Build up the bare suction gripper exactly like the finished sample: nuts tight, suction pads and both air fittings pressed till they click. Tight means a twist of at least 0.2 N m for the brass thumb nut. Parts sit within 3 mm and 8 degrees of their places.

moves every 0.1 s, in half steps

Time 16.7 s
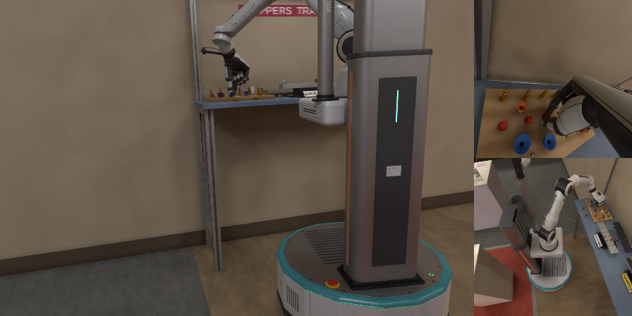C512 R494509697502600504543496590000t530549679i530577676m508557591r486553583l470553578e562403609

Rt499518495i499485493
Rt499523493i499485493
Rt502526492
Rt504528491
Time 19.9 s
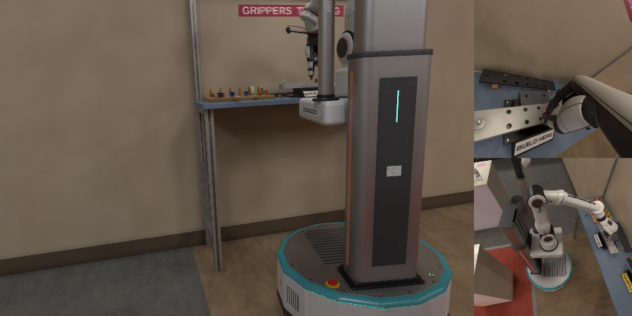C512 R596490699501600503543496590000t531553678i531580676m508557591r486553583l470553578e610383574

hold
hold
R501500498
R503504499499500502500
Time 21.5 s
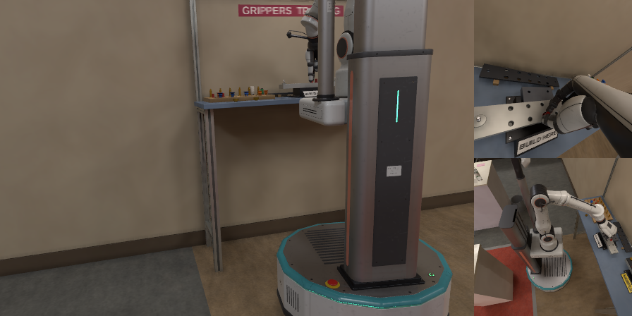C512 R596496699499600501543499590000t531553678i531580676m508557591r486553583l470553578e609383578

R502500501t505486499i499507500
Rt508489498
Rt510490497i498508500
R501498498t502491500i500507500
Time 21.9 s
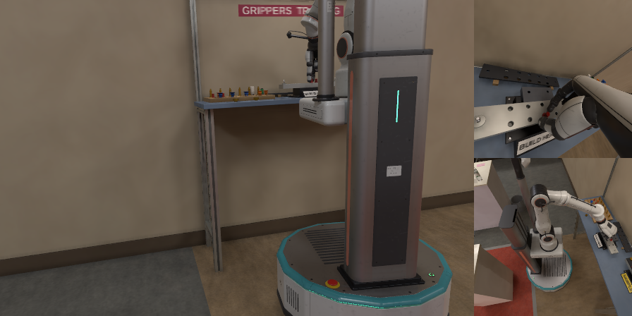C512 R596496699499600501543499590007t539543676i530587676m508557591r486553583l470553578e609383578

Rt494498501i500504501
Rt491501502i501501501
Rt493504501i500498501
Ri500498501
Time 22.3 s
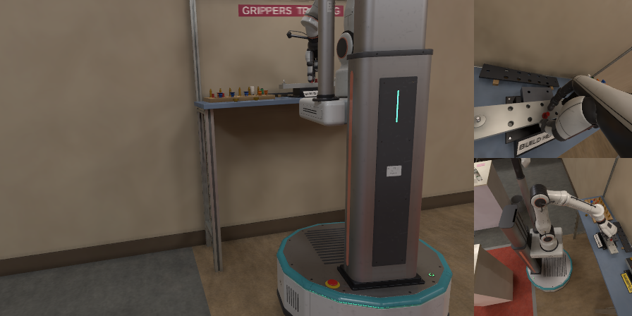C512 R596496699499600501543499590010t532542677i530589677m508557591r486553583l470553578e609383578

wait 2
Rt499500500i500499500
hold
R501496498
R500480500
R494462499
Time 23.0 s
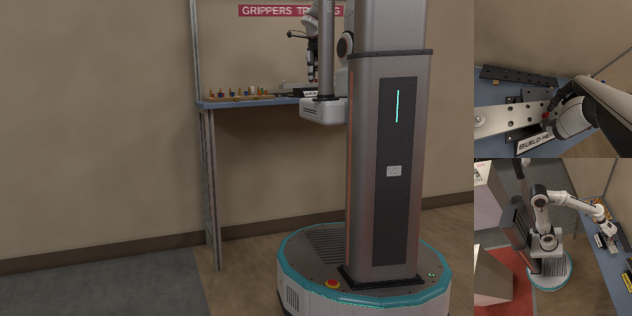C512 R596495699499600501543499590008t531543677i530588678m508557591r486553583l470553578e609383577

R465456497500496500500
R432460496500492500500
R407476496500488500500
R396494495500486500500
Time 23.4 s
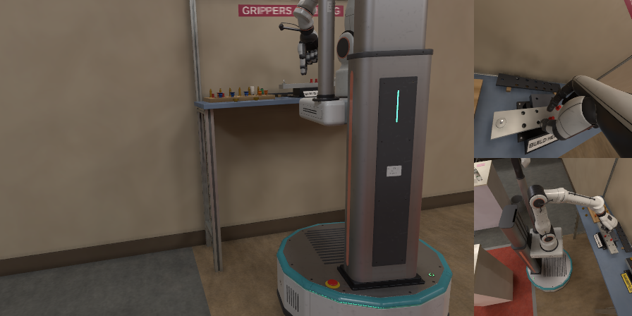C512 R583487698500600502538498592007t530543677i530588678m508557591r486553583l470553578e610383575

R392504495500486500500
R389508495499486502500
R391508496499486502500
R392510495499488502500
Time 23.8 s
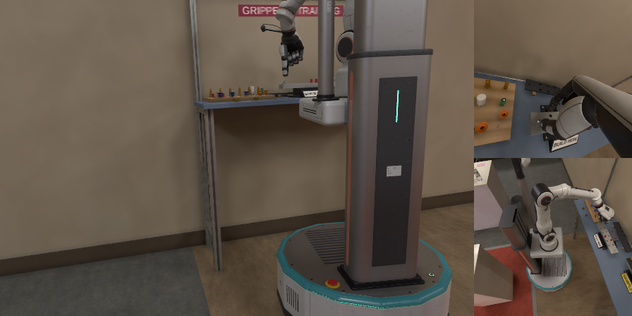C512 R560488697501600502529498596007t530543677i530588678m508557591r486553583l470553578e606383582

R390510494501486503500
R392508495501486503500
R392508495501486503500
R392508495501486503500
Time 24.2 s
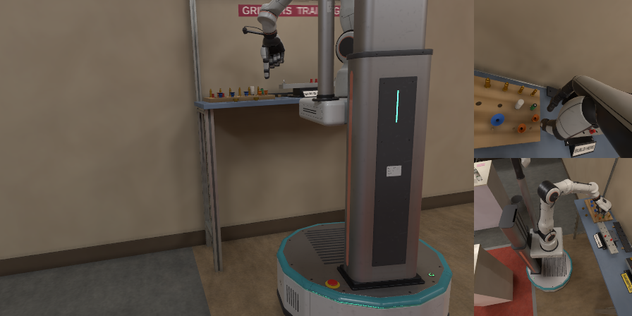C512 R536490696501600503520497598007t530543677i530588678m508557591r486553583l470553578e598385590

R390508494501486503500
R395506494501486503500
R395508494502486501500
R394508496502486501500
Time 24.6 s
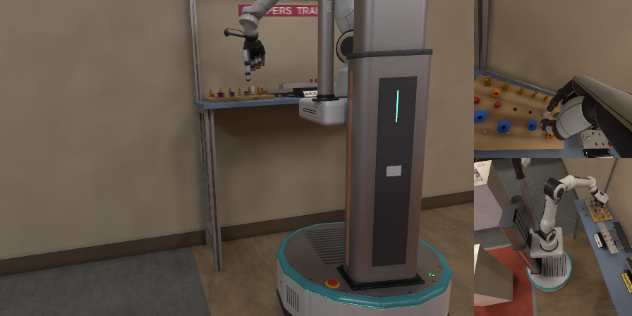C512 R512492694501600504510496599007t530543677i530588678m508557591r486553583l470553578e586388597

R394506496501486503500
R394506496501488503500
R392508495501488503500
R392514495501486503500
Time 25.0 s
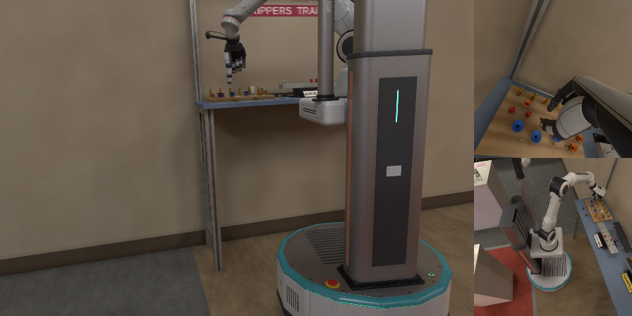C512 R488494693501600504501496600007t530543677i530588678m508557591r486553583l470553578e573395602

R401522495501486503500
R416530496501488503500
R447536497
R479536498503496504500
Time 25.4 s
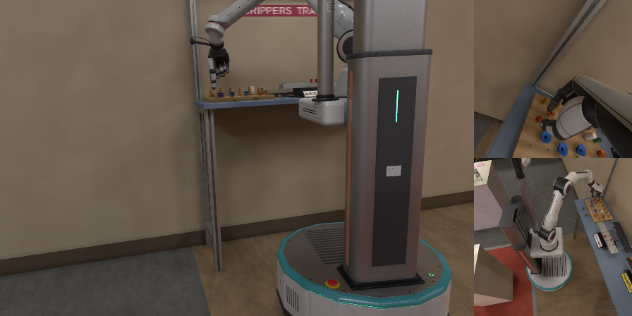C512 R470500691501600504493496600007t530543677i530588678m508557591r486553583l470553578e561403606

R497522501
R504506502501500503500
hold
R503496499
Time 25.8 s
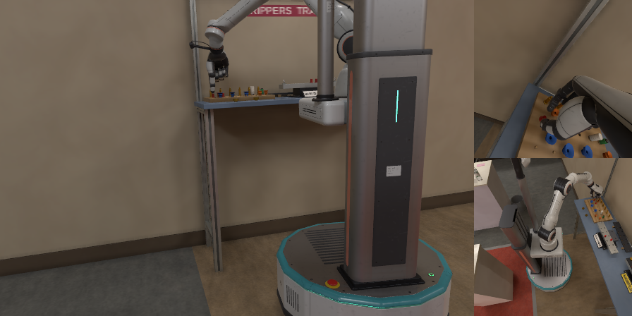C512 R469504692500600504492496600007t530543677i530588678m508557591r486553583l470553578e561403607

R504498497
R504508497
R504520497
R504526497
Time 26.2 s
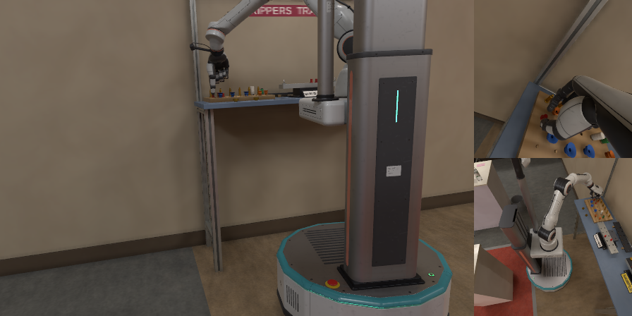C512 R470507692500600504493496600007t530543677i530588678m508557591r486553583l470553578e560404607

R503524499
R503512499
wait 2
R501498498
Rt500510500i500493500
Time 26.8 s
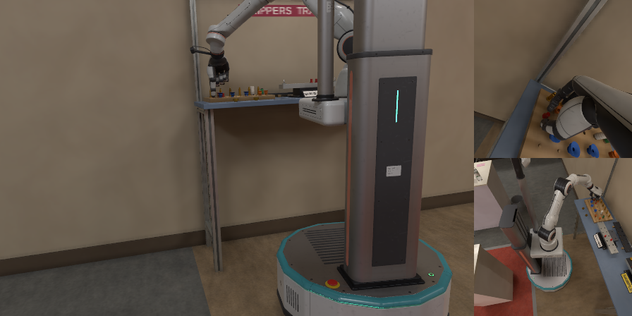C512 R470509692500600504492496600008t530543677i530588678m508557591r486553583l470553578e559405608

Rt500511500i500487497
Rt499515499i500486496
Rt500508499i499484494
Rt499510498i499485494
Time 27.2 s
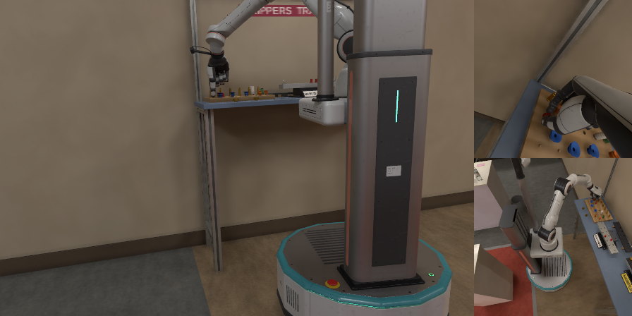C512 R469509691500600504492496600000t530551678i530579677m508557591r486553583l470553578e559405608

Rt499513496i499485494
Rt499516495i499485494
Rt500516495
Rt503517494i498485493
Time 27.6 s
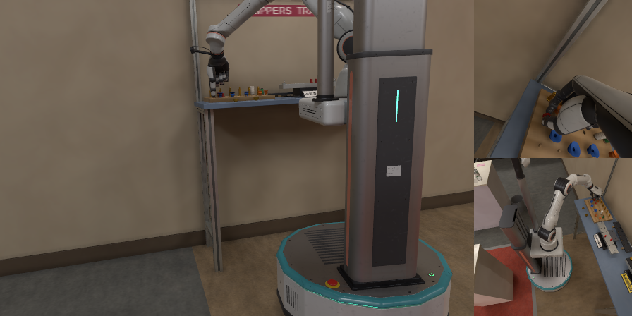C512 R469509691500600504492496600000t529551678i531578677m508557591r486553583l470553578e559405608

Rt503518494
hold
hold
R503478499
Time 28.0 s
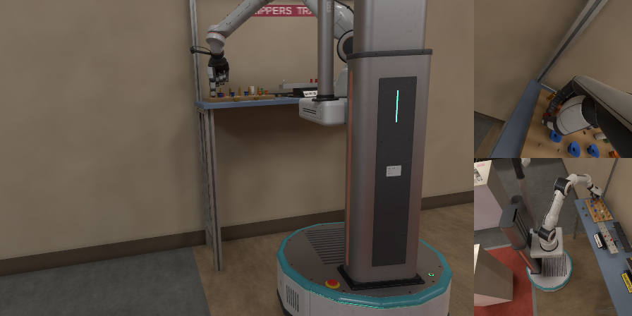C512 R470509691500600504492496600000t530551678i530578676m508557591r486553583l470553578e559405608

R507458499
R535444503
R565448505500502500500
R591456508500504500500
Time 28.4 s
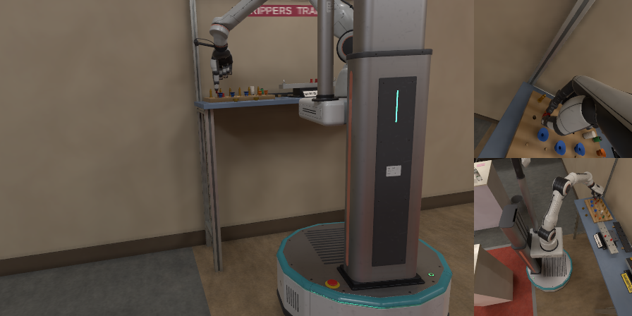C512 R476500693499600505493495600000t531551678i530578676m508557591r486553583l470553578e566399605

R602470509500506500500
R606480509498506499500
R608482510498506499500
R610482511
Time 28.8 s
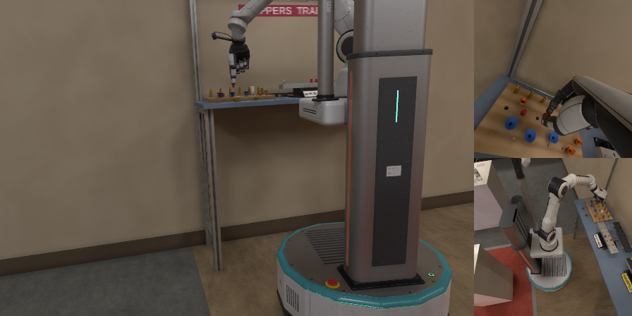C512 R498494695499600505497495600000t531551678i530578676m508557591r486553583l470553578e581391600

R612484510501504498500
R609484508501506498500
R608484510499506497500
R610482511499506497500
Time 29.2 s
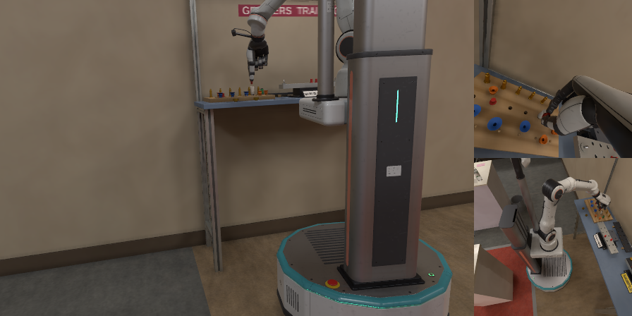C512 R522491698499600505500495600000t531551678i530578676m508557591r486553583l470553578e594386594

R608484510499506497500
R608484510500506500500
R610484511500506500500
R608484510
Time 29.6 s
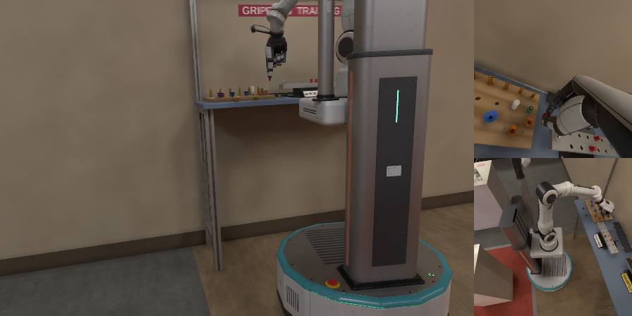C512 R545488701499600505504495600000t531551678i530578676m508557591r486553583l470553578e603384586

R608484510499504497500
R608486510501506498500
R607488512501506498500
R602498509501506498500
